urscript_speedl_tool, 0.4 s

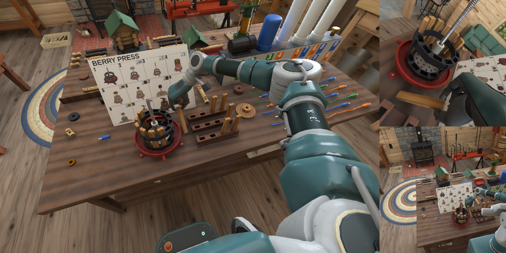R -51 542 487, 0 100 0, -95 0 -32, 10, tips 15 29 124, 15 64 126, 6 44 72, -10 40 64, -22 39 58. Base. Camera 631, 0 82 58, 100 0 0

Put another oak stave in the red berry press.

speedl(in_tool([0.039, 0.001, -0.101, 0.00, 0.00, 0.00]), a=5)
rq_move(238)
set_thumb([0.000, 0.000, 0.000])
set_index([0.000, 0.000, 0.000])
set_middle([0.000, 0.000, 0.000])
set_ring([0.000, 0.000, 0.000])
set_little([0.000, 0.000, 0.000])
set_base([0.000, 0.000, 0.000])
